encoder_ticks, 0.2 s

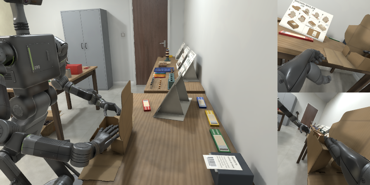R joints 25 26 -29 62 110 -70 -86, 436 -113 13, -6 59 -81, 25 79 55, 29, tips 54 104 74, 26 143 97, 4 153 102, -18 145 98, -40 121 86. L joints -31 24 5 97 126 -26 -46, 319 252 -2, 40 -79 -47, -92 -36 -17, 60, tips 15 -9 124, 21 -84 125, 4 -84 125, -12 -84 122, -28 -87 110. Torso joints 378. Base. Camera 811 -826 535, -25 92 -31, 97 25 -4
2332,2342,1714,2754,3297,1250,1069,29,54,104,74,26,143,97,4,153,102,-18,145,98,-40,121,86,1701,2322,2100,3147,3476,1748,1530,60,15,-9,124,21,-84,125,4,-84,125,-12,-84,122,-28,-87,110,378,0,0,2048

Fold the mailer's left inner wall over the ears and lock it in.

2330,2334,1716,2732,3302,1244,1053,30,56,103,74,27,143,98,4,153,102,-18,145,98,-40,120,88,1728,2268,2083,3102,3469,1738,1478,60,15,-9,125,21,-84,125,4,-83,125,-12,-84,122,-27,-86,110,378,0,0,2048
